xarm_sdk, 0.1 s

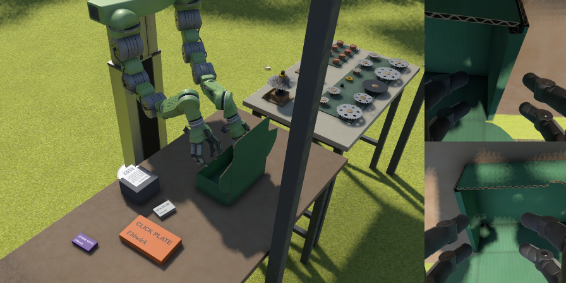R 642 -305 924, 40 -1 -91, 1 100 0, 53, tips 18 -34 146, 18 35 147, -18 34 146, -18 -35 147. L 701 -98 863, 54 7 -84, -11 99 1, 56, tips 18 36 146, 18 -36 147, -18 -36 147, -18 36 147. Base. Camera 1417 -1246 2002, -49 60 -63, 77 64 1
right.set_servo_cartesian([641.5, -304.7, 924.3, -179.9, 23.9, 179.6])
right.set_gripper_position(357)
right.move_thumb(18.2, -34.3, 146.3)
right.move_index(18.4, 34.7, 146.7)
right.move_middle(-18.4, 34.3, 146.2)
right.move_ring(-18.4, -34.5, 146.9)
left.set_servo_cartesian([700.9, -98.3, 863.1, 179.2, 33.2, -174.3])
left.set_gripper_position(374)
left.move_thumb(18.2, 35.9, 146.3)
left.move_index(18.4, -35.6, 146.6)
left.move_middle(-18.4, -35.7, 146.6)
left.move_ring(-18.4, 35.6, 146.7)
base.move(0.0, 0.0, 0.0)

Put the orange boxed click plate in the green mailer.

right.set_servo_cartesian([641.4, -304.7, 924.4, -179.9, 23.8, 179.6])
right.set_gripper_position(358)
right.move_thumb(18.2, -34.4, 146.3)
right.move_index(18.4, 35.1, 146.8)
right.move_middle(-18.4, 34.7, 146.2)
right.move_ring(-18.4, -34.2, 146.8)
left.set_servo_cartesian([698.8, -97.6, 892.2, 179.8, 25.3, -178.5])
left.set_gripper_position(384)
left.move_thumb(18.1, 36.0, 146.4)
left.move_index(18.4, -36.0, 146.7)
left.move_middle(-18.4, -36.1, 146.6)
left.move_ring(-18.4, 36.8, 146.7)
base.move(0.1, -0.1, 0.0)
